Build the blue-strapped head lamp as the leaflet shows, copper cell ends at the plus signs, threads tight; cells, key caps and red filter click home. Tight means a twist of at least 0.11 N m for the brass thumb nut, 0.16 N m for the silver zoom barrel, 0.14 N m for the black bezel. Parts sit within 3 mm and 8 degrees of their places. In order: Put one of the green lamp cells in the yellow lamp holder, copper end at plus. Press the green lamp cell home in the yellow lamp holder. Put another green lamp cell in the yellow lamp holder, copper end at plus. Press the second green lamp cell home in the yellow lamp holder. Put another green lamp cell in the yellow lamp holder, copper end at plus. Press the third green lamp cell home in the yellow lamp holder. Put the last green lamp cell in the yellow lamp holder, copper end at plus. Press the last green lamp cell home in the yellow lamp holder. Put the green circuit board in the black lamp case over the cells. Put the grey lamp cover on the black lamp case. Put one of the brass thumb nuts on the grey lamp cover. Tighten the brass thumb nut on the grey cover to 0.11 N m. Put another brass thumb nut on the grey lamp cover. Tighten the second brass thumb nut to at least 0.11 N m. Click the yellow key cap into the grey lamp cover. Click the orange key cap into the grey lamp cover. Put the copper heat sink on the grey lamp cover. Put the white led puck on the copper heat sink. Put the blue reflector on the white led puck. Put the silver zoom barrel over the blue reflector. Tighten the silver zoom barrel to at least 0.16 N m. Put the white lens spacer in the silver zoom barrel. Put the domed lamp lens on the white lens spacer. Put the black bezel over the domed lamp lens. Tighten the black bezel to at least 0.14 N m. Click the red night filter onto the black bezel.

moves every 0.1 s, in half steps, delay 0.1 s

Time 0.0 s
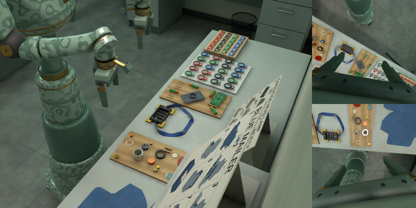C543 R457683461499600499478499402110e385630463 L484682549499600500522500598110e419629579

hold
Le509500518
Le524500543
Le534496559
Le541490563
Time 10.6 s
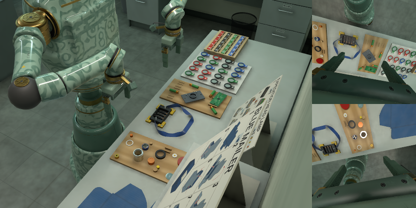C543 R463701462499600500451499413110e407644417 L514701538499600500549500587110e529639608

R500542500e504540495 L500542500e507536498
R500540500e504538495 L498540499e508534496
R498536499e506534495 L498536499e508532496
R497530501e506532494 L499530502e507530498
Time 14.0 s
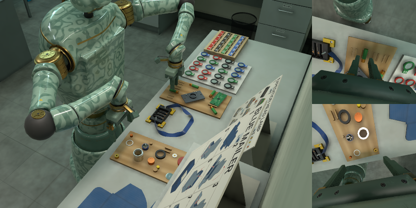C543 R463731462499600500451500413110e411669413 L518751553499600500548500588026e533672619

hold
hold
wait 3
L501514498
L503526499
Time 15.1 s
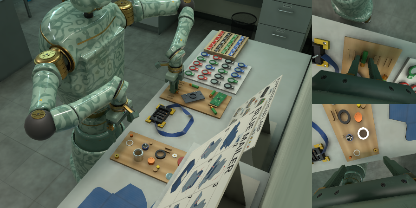C543 R463731462499600500451499413110e411669413 L519757552499600501548500588026e534675618

hold
L497498501500500500480
hold
hold
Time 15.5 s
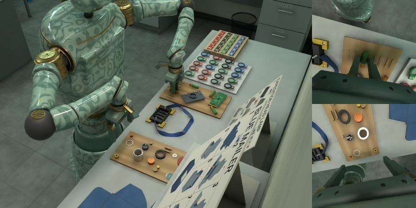C543 R463732462499600500451499413110e411669413 L519757553499600501548500588013e534675618

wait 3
L500494500
L499486496
L489474476
L477464453
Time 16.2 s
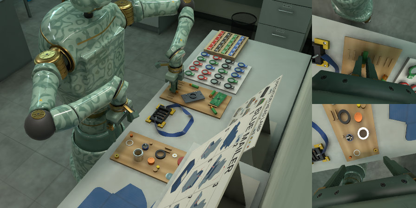C543 R463731462499600500451499413110e411669413 L518755552499600500548500588013e534673615

L467466427500502500500
L458474407
L454484400
L453490397
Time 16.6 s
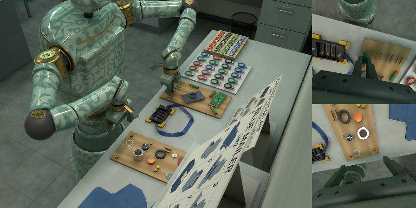C543 R463732462499600500451499413110e411669413 L511749534499600501549499587013e537669593

L454498401
L457506409498502499500
L470516434
L483520461
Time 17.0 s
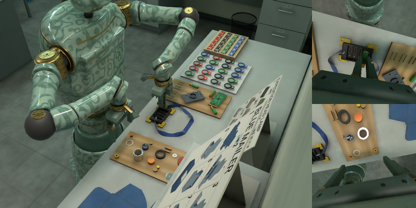C543 R463732462499600500451499413110e411669413 L501749514500600501550499587013e533670572

L492514485
L497506497
L500500500
hold
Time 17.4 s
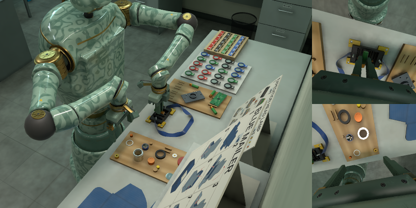C543 R463732462499600500451500413110e411669413 L500752510500600501550500587013e533672570

hold
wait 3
L502514501
L502528501499500502500
L500528500
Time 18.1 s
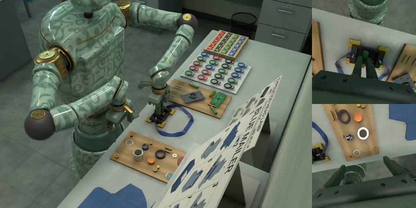C543 R463732462499600500451500413110e411669413 L500755510499600501550500587013e533674570

L500520500
hold
hold
hold
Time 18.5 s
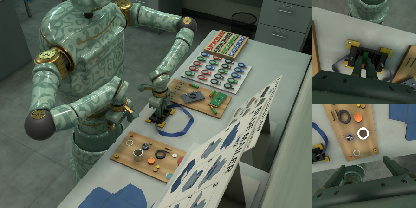C543 R463732462499600500451500413110e411669413 L500758510499600500550500587013e532676570

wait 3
L500500500500500500510
L500500500500500500507
hold
hold
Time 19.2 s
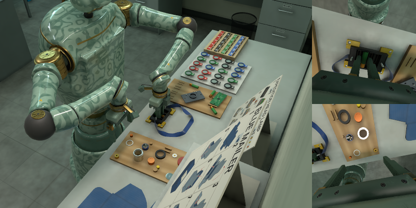C543 R463732462499600500451500413110e411669413 L500758510499600500550500587020e532677570

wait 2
L499486502
L499476502
L499482502
hold
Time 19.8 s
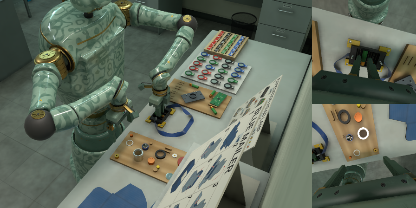C543 R463732462499600500451500413110e411669413 L500754510499600500550500587020e533674570

hold
L500500500500500500480
hold
hold
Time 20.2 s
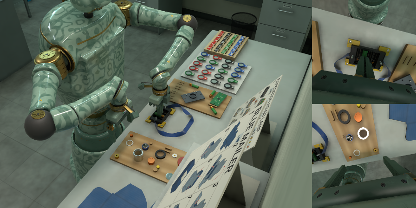C543 R463732462499600500451500413110e411669413 L500755510499600500550500587000e533674570

hold
hold
L498508499
L498514499
L499516502
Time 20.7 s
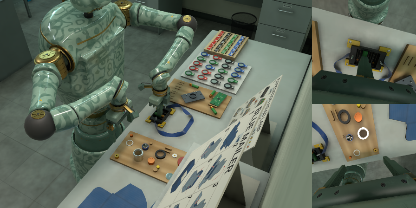C543 R463732462499600500451500413110e411669413 L500756510499600500550500587000e533675570

L499518502
hold
hold
hold
